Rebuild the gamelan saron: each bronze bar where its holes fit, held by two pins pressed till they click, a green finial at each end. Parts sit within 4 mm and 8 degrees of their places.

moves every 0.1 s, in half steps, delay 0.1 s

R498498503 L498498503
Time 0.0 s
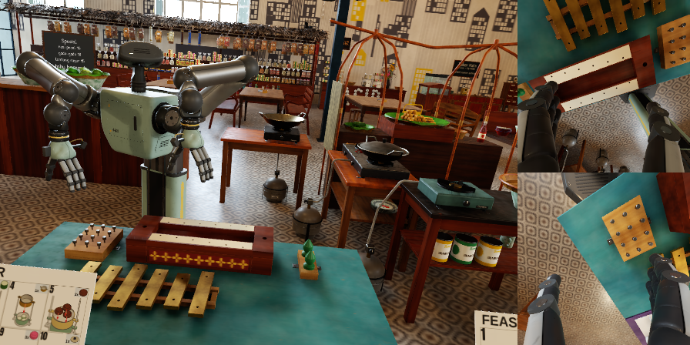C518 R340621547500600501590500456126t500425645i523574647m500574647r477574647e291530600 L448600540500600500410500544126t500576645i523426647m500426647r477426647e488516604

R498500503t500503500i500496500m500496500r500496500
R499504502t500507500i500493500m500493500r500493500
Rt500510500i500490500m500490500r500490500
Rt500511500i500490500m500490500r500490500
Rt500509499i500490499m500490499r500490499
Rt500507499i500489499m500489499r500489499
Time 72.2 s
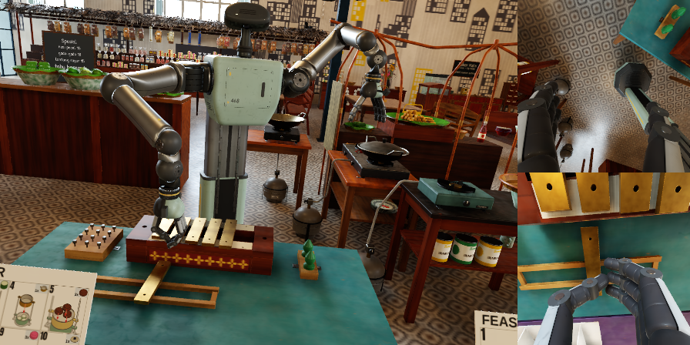C518 R444645504500600499600500497001t500494639i523512644m500513645r477511644e390537543 L615555629500600500408500462126t500576645i523426647m500426647r477426647e594471701

hold
R498498502500500500500t500496501
R490508496t500495500i500504500m500504500r500504500
R479522485500502500500t500492500i500507500m500507500r500507500
R465542477500504500500t500490500i500510500m500510500r500510500
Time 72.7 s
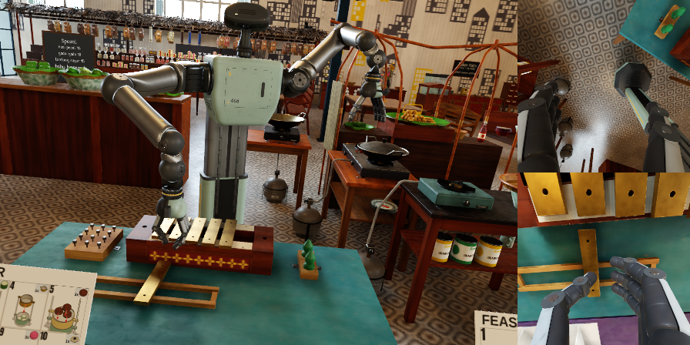C518 R443646504500600499600500497022t500480645i523519646m500519646r477519646e391537542 L615555630500600500408500462126t500576645i523426647m500426647r477426647e594471702

R457558470500504500500t500488500i500511500m500511500r500511500
R459566473500504500500t500490500i500509500m500509500r500509500
R467566479500504500500i500506500m500506500r500506500
R480556487
R492540496
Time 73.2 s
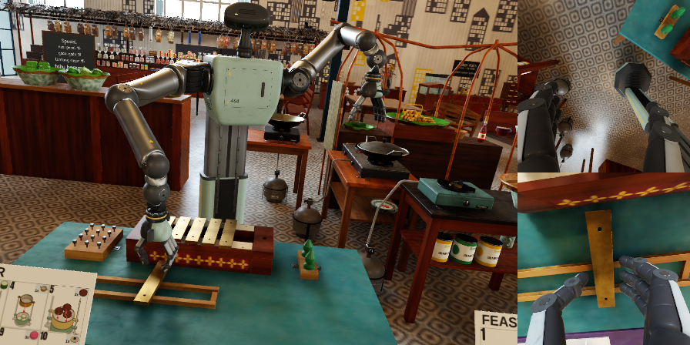C518 R433663497500600501600500493047t500467645i523531646m500531646r477532647e394545542 L615555629500600500408500462126t500576645i523426647m500426647r477426647e594471702

R498522502
hold
hold
hold
hold
hold
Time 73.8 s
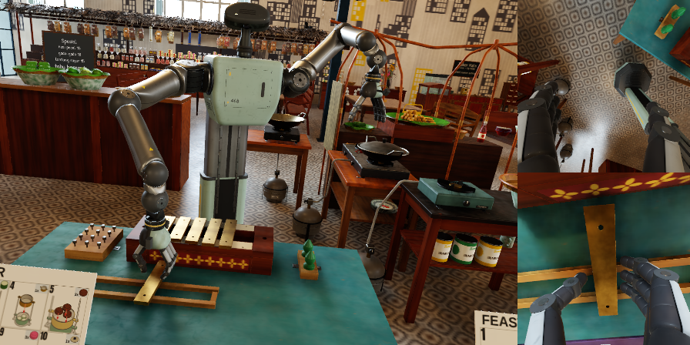C518 R433667496500600500600500493049t500466645i523532646m500532646r477532647e397549542 L615555629500600500408500462126t500576645i523426647m500426647r477426647e594471702

R498498502
hold
R498498502
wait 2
R500510492
R500524486
R500528490
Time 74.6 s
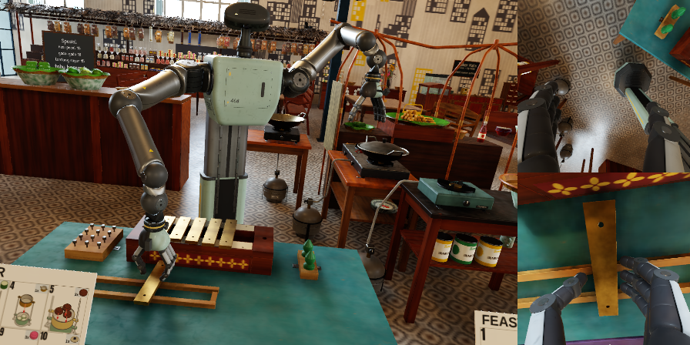C518 R433669495500600500600500493049t500466645i523532646m500532646r477532647e397549541 L615555630500600500408500462126t500576645i523426647m500426647r477426647e594471702

R502524496
R500512502
hold
hold
R500500502t500502500i500498500m500499500r500498500
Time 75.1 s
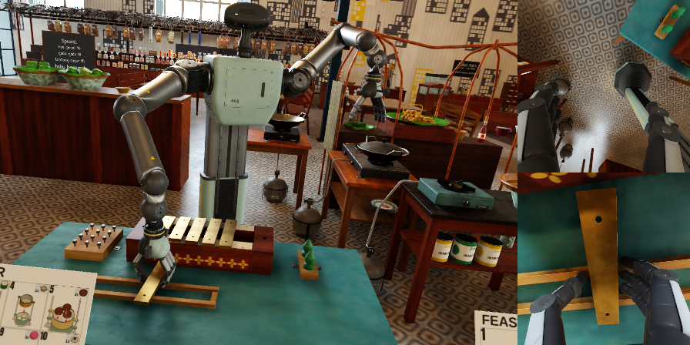C518 R433673494500600500600500493049t500466645i523532646m500532646r477532647e401552541 L615555629500600500408500462126t500576645i523426647m500426647r477426647e594471702

Rt500505500i500495500m500495500r500495500
Rt500509500i500492500m500492500r500491500
Rt500511500i500489500m500489500r500489500
Rt500512500i500490500m500489500r500493500
Rt500511497i500496499m500496499r500495499
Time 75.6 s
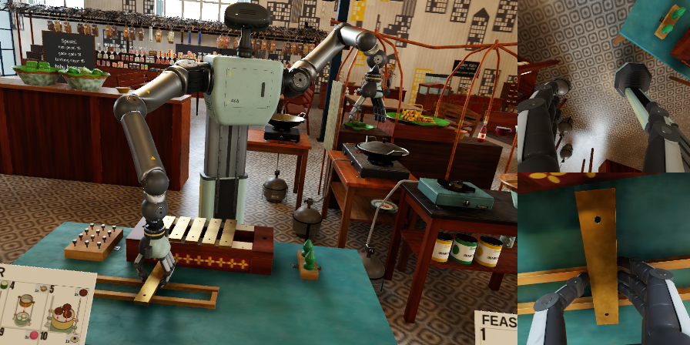C518 R433673494500600500600500493039t500470646i523526647m500526647r477526647e401553541 L615555629500600500408500462126t500576645i523426647m500426647r477426647e594471701

Rt500523491i500491496m500491496r500490496
Rt500532485i500485494m500486494r500485494
Rt500530487m500485495
Rt500531486i500481494m500482495r500481494
hold
hold
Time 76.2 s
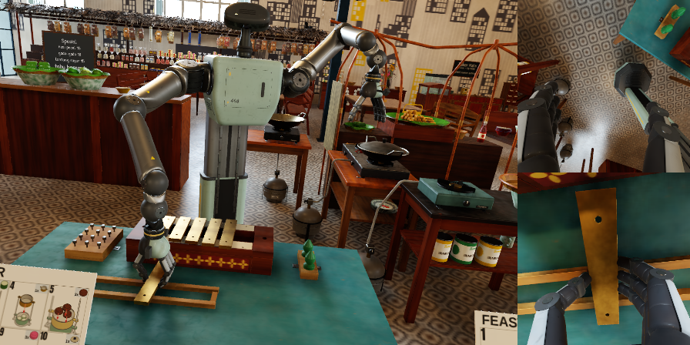C518 R433673494500600500600500493036t500473645i523526646m500527646r477527646e401553541 L615555629500600500408500462126t500576645i523426647m500426647r477426647e594471701

R498476502e494480498
R498450502
R500430498
R502418502
R510412508
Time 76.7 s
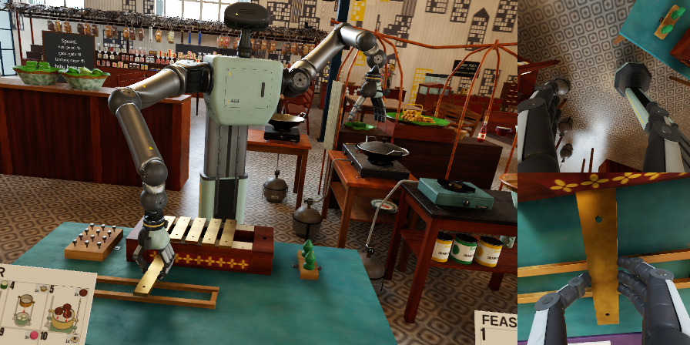C518 R433664494500600500600500493036t500473645i523526646m500526646r477526646e397547541 L615555629500600500408500462126t500576645i523426647m500426647r477426647e594471702

R521412515
R543422532500498500500
R562430546
R578446557e516480489
R584462561e527488485
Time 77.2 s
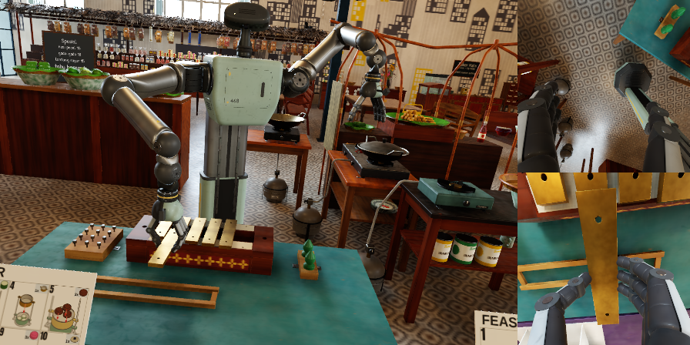C518 R443645502500600500600500494036t500473645i523526646m500526646r477526646e392538542 L615555629500600500408500462126t500576645i523426647m500426647r477426647e594471702

R586476563500498500500e535496483
R586482565e543504482
R586488565e551504480
R582494565502498498500e559512480
R586498565e567512480
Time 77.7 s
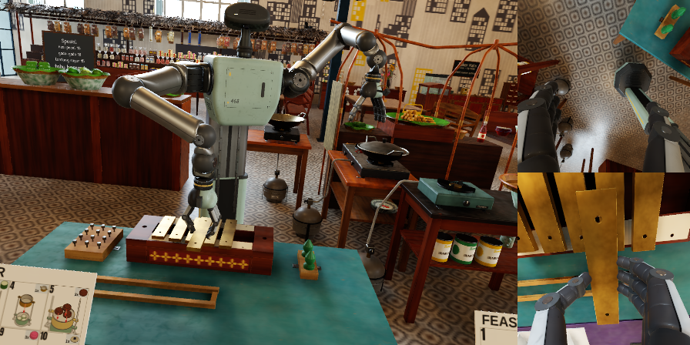C518 R466641519499600500600500495036t500473645i523526646m500526646r477526646e402538538 L615555629500600500408500462126t500576645i523426647m500426647r477426647e594471702

R586500565e571514482
R584504567500498500500e577516485
R584508565e582520489
R582514565e584522493
R578516559500498498500e582524499
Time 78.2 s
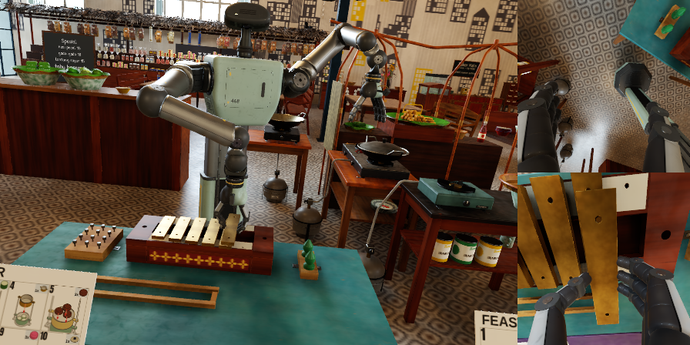C518 R490644537500600500600500496036t500473645i523526646m500526646r477526646e421542534 L615555629500600500408500462126t500576645i523426647m500426647r477426647e594471702

R560520548e568526504
R539520531e548522506
R515520517e526518505
R502516506e514514504
R496506502e506506502
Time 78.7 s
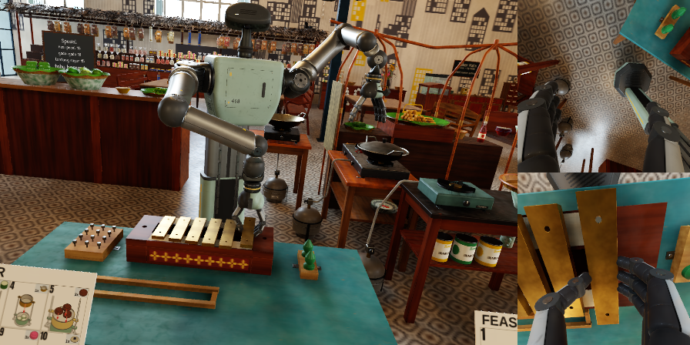C518 R502651546500600500600500497036t500473645i523526646m500526646r477526646e437549535 L615555629500600500408500462126t500576645i523426647m500426647r477426647e594471702

R496496500e504500500
R498492500e502498500
Re504498500
hold
hold
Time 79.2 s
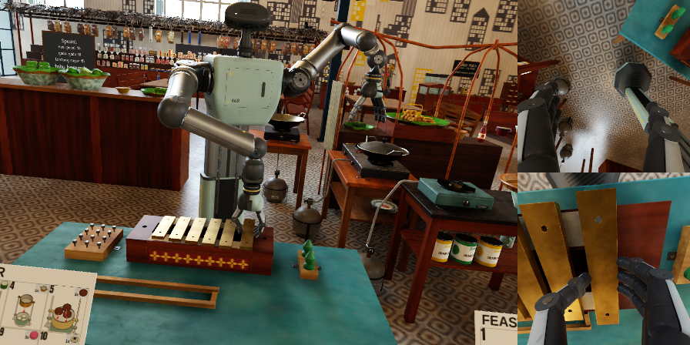C518 R502652546500600500600500497036t500473645i523526646m500526646r477526646e437550535 L615555629500600500408500462126t500576645i523426647m500426647r477426647e594471702

R498496502
R500500502
R500504502
R498508502t500523491i500485496m500486496r500485496
R496504502498500500500t500508498i500495499m500495499r500495499
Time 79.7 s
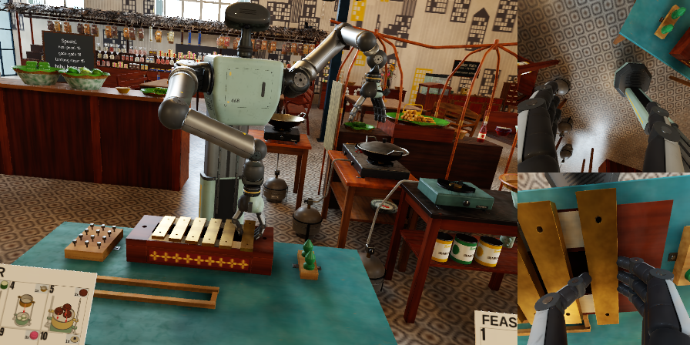C518 R503654546500600500600500497036t500473645i523526646m500526646r477526646e437551535 L615555629500600500408500462126t500576645i523426647m500426647r477426647e594471702

R496500502t500499500i500501500m500501500r500501500
R496500502500500500500
Ri500501500m500501500r500501500
Rt500500499i500501500m500501500r500501500
Rt500498500i500503500m500503500r500503500
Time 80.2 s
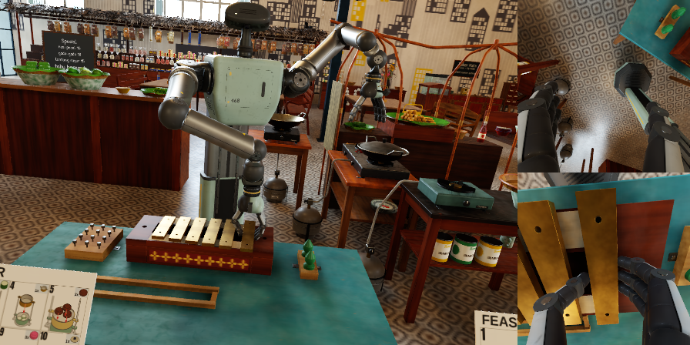C518 R503654546501600500600499497040t500471645i523528646m500528647r477529647e437551535 L615555629500600500408500462126t500576645i523426647m500426647r477426647e594471702

Rt500495500i500506500m500505500r500505500
Rt500495500i500506500m500506500
Ri500506500r500502500
Rt500498500m500504500
Ri500503501
hold
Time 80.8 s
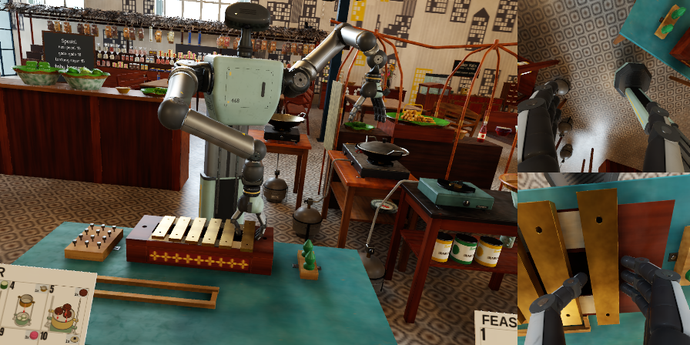C518 R503654546501600500600499497051t500466645i523534646m500534646r477532647e437551535 L615555630500600500408500462126t500576645i523426647m500426647r477426647e594471702

Ri500501501
Rm500498500
R498498500t500497500i500504500m500501500r500503500
R500484500500492500500t500494500i500508500m500504500r500506500
R504470500500480500500t500493500i500510500m500506500r500507500
R512476502500454500500i500504500
R522490501498430502500i500500499e534476497
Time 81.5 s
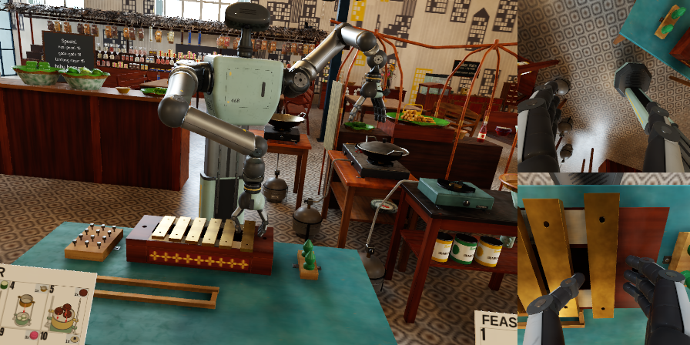C518 R504651546501600500600499509060t500461645i523542647m500539646r477538647e437549535 L615555629500600500408500462126t500576645i523426647m500426647r477426647e594471702

R524496499498418502500i500498500m500501500e540478499
R524498499500416500500r500501500e534476499
R524500501500416500500
R522498499498416502500
R520496499500422502500
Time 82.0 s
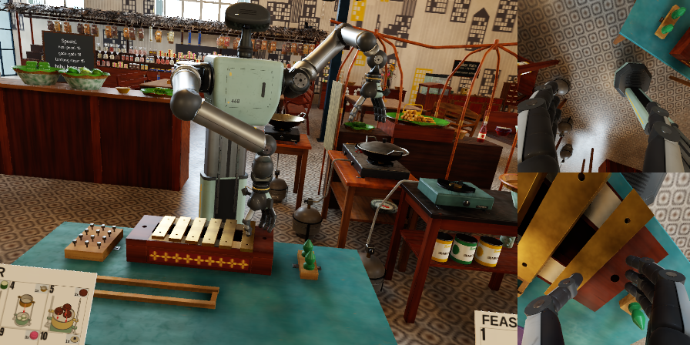C518 R511650546500600500565500576063t500459645i523540647m500540646r477540647e446543535 L615555629500600500408500462126t500576645i523426647m500426647r477426647e594471702

R518500501500430500500
R510514500500458500500
R500524502500484500500
R492518502
R486506502
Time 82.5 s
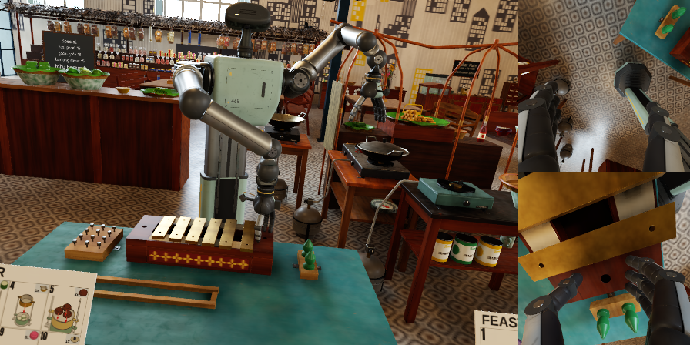C518 R514654545500600500527500596063t500459645i523540647m500540646r477540647e453542536 L615555630500600500408500462126t500576645i523426647m500426647r477426647e594471702

R482500501
R482498501
R480498501
R480498501i500499500
R484498501t500499501
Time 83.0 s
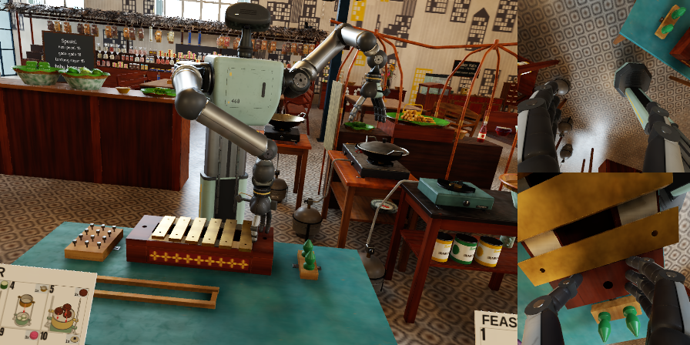C518 R511654545500600500527500596063t500459644i523541647m500540646r477540647e450542535 L615555630500600500408500462126t500576645i523426647m500426647r477426647e594471702

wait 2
Rt500499500
Ri500499500
hold
R494500500500502500500t500498500
hold
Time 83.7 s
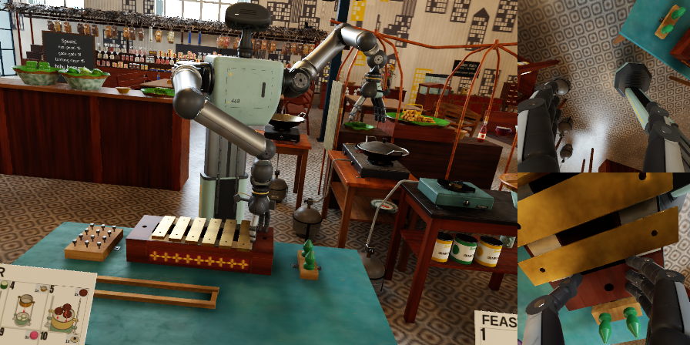C518 R510654545500600500527500596064t500459645i523540647m500540646r477540647e448542535 L615555630500600500408500462126t500576645i523426647m500426647r477426647e594471702

Ri500498500
hold
hold
R502482500
R508464500
R508448502t500499500e504462496
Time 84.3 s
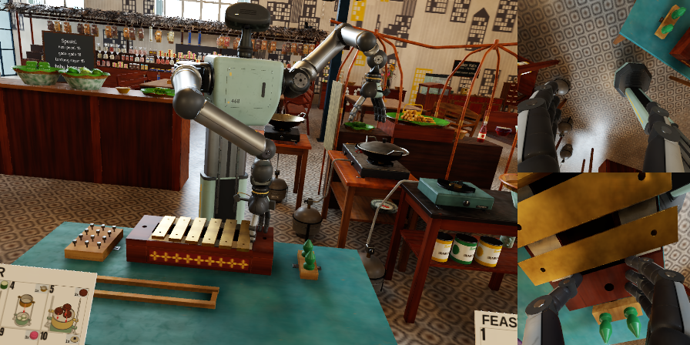C518 R510653545500600500528500596064t500458645i523540647m500540646r477540647e448542535 L615555629500600500408500462126t500576645i523426647m500426647r477426647e594471702

R502440502t500501500i500501500
R498446502
R498460502
R498480500
R498494500
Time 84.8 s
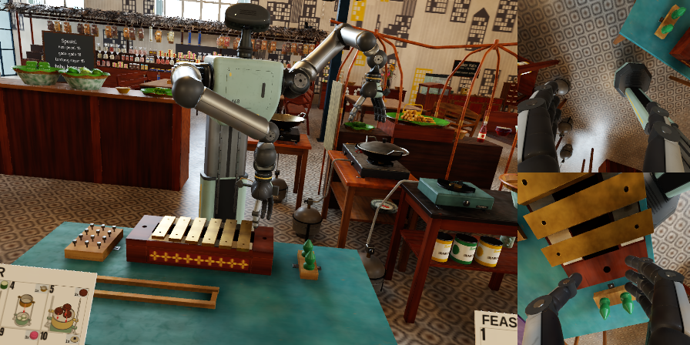C518 R511640545500600500528500596064t500458645i523540647m500540646r477540647e448533534 L615555630500600500408500462126t500576645i523426647m500426647r477426647e594471702

hold
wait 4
R496500502
hold
hold
hold
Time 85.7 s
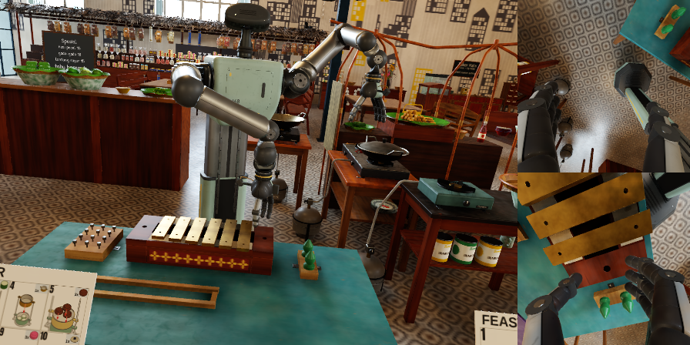C518 R511639545500600500528500596064t500458645i523540647m500540646r477540647e448533534 L615555629500600500408500462126t500576645i523426647m500426647r477426647e594471702

Rt500498501i500504500m500502501r500504501
Rt500490502i500515501m500510502r500515501
Rt500479502i500541496m500522502r500541496
Rt500471500i500551488m500529500r500551488
Rt500477499i500542485m500525498r500542485
Ri500525487r500524487
Rt500491498i500514490r500514490
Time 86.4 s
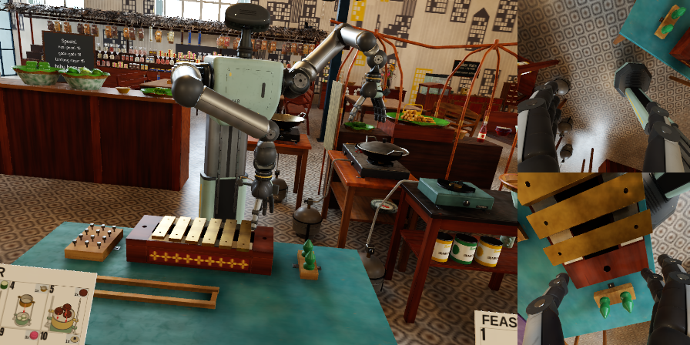C518 R511639545500600500528500596118t500433647i523589639m500568648r477589639e448533534 L615555630500600500408500462126t500576645i523426647m500426647r477426647e594471702

hold
hold
R498474502t500503499m500497500
R496454502t500507500m500493500
R496464502t500510500m500490500
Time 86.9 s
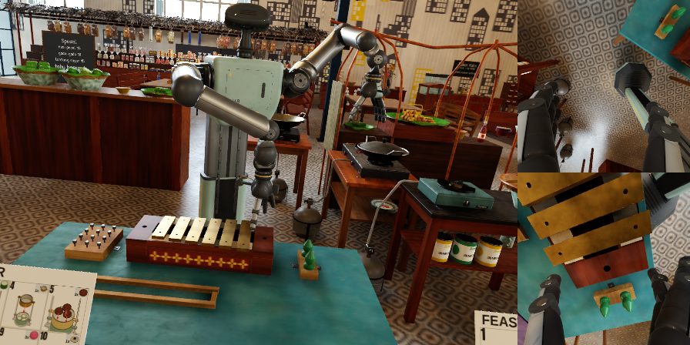C518 R511637545500600500528500596126t500425645i523602630m500573647r477602629e447531533 L615555629500600500408500462126t500576645i523426647m500426647r477426647e594471702

Rt500510499m500489499
R498498500t500509499m500489499
Rt500508500m500489500
Rt500506500m500490500
Rt500506500m500489500
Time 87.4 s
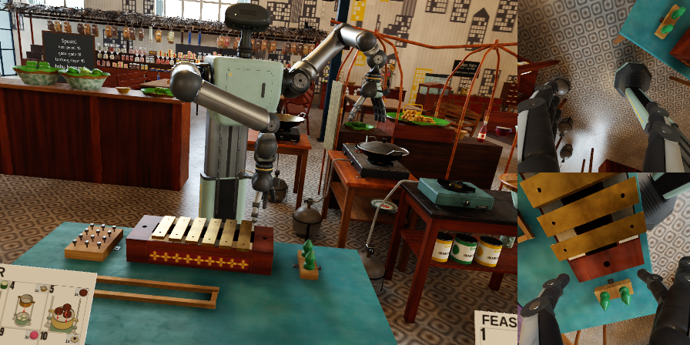C518 R511633545500600500528500596100t500439645i523602629m500557646r477602629e446529533 L615555630500600500408500462126t500576645i523426647m500426647r477426647e594471701

Rt500507499m500489500
Rt500508499m500488500
Rt500508499m500488500
Rt500508500m500488500
Rt500509500m500488500 B499507501
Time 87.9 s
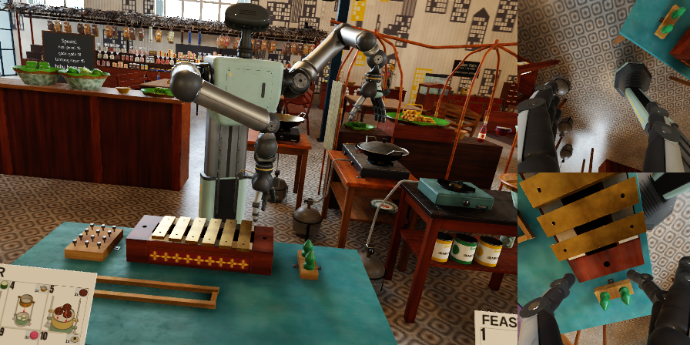C518 R511633545500600500528500596075t500448645i523602629m500541646r477602629e446529533 L615555630500600500408500462126t500576645i523426647m500426647r477426647e594471702

Rt500509500m500488500 B496519503
Rt500509500m500488500 B493532506
Rt500509500m500490500 B491542508
Rt500510500m500495500 B489548509
Rt500512500m500496500 B489549509
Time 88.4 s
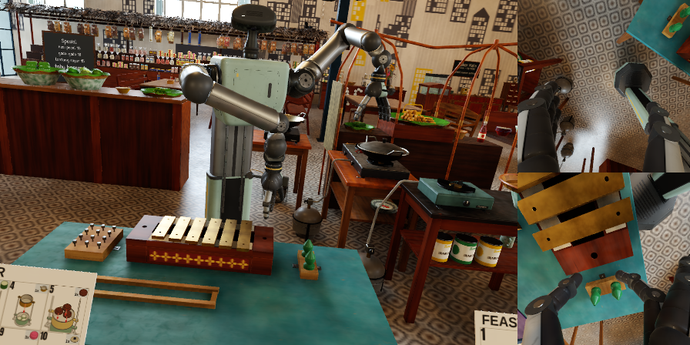C518 R522633552500600500526499596046t500460645i523602629m500524647r477602629e459529540 L625554638500600500408501460126t500576645i523426647m500426647r477426647e603471711

Rt500512500m500498500 B490546508
Rt500512500 B492538507
Rt500502500m500495499 B494526505
Rt500501500m500499500 B497513503
Rt500502500m500501500
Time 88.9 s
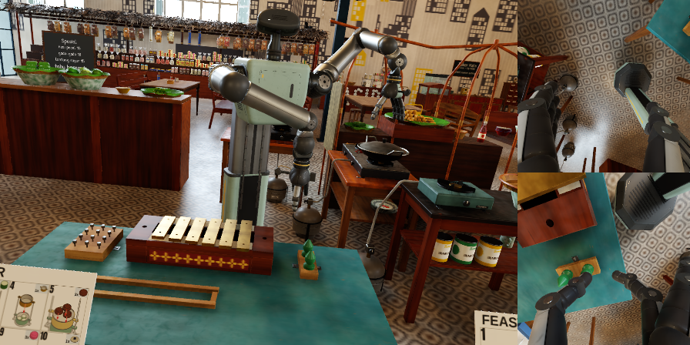C518 R546633568499600500524500597028t500474645i523602629m500520646r477602629e481529553 L646555657500600500410500457126t500576645i523426647m500426647r477426647e621471727

Rt500502500m500499500
Rt500511497i500497502m500485495r500498502
Rt500502500i500500499m500501500r500500499
Rt500502500i500501499
hold
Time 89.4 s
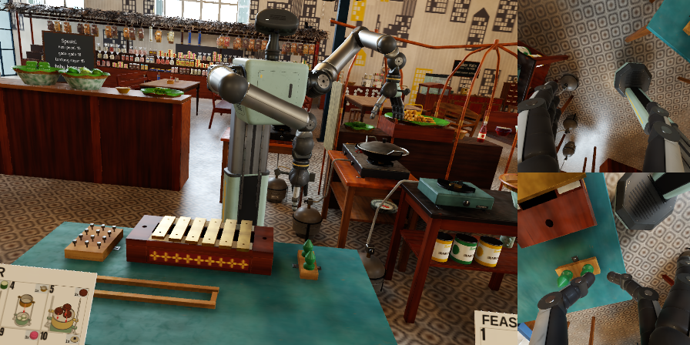C518 R545633568500600500524500597015t500479644i523600631m500511644r477602630e482529553 L645554656500600500409500458126t500576645i523426647m500426647r477426647e621471728

Rt500500501r500504496
Rr500504496
Rr500504496
Rr500504496
R480498498500496500500r500504496
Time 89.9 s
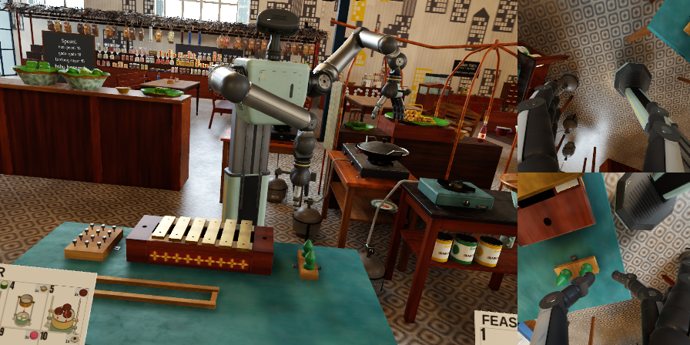C518 R546633568500600500524500597024t500478645i523603629m500520646r477599632e482529553 L646555657500600500410500457126t500576645i523426647m500426647r477426647e621471728

R454500492500492500500r500504496
R423502484500488500500
R399504478502484500500
R392504477502482498500
R390506477502482498500r500504496e397488504
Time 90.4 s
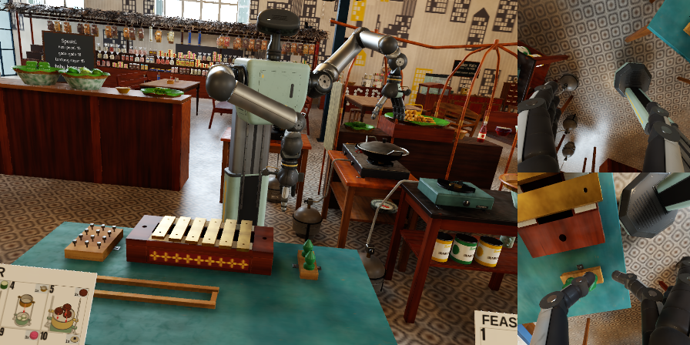C518 R531633565500600501515499599024t500478645i523603629m500520646r477599633e467528551 L646555657500600500410500457126t500576645i523426647m500426647r477426647e621471728

R392506477502482500500
R394506477502482502500
R395508479502482502500r500504496
R395508477500482500500
R394508477500482500500
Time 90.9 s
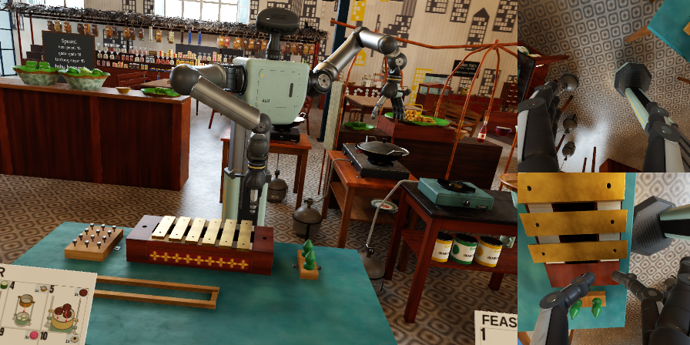C518 R502635558500600503497497600024t500478645i523603629m500520646r477598633e439526555 L646555657500600500410500457126t500576645i523426647m500426647r477426647e621471728

R392508477502482500500r500504496
R392508477502482502500e414512545
R392510477502482502500
R393510479502482502500
R395508477500480500500r500504496
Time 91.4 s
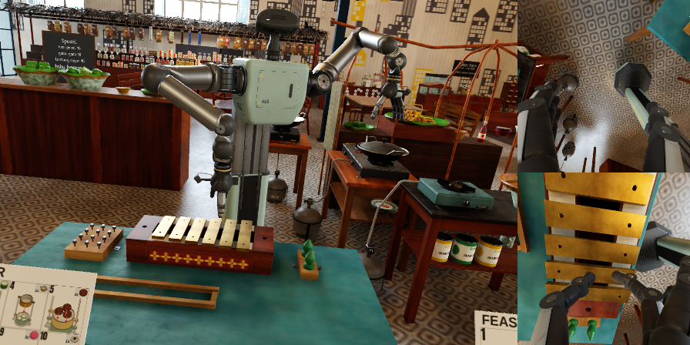C518 R473638551499600504480495598024t500478645i523603629m500520646r477598633e413528566 L646555657500600500410500457126t500576645i523426647m500426647r477426647e621471728

R397510478500480500500
R395510479502482502500
R395510479502482502500
R395512479500482502500r500504496
R393514479500482502500
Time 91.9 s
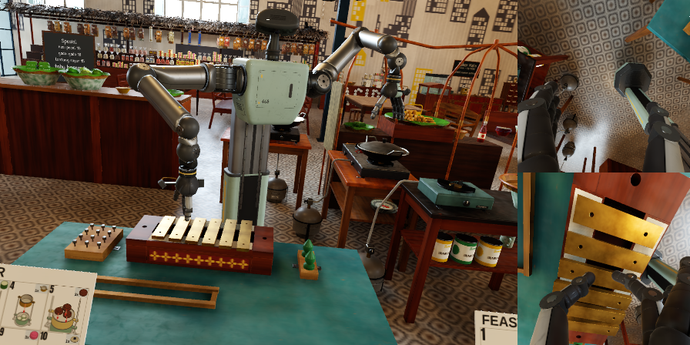C518 R444641545498600506463494593024t500478645i523603629m500520646r477598633e398530580 L646555657500600500410500457126t500576645i523426647m500426647r477426647e621471728

R395512479502482502500
R395512479502482502500
R399514478500482502500r500504496
R397516478500482502500
R397516480500482502500
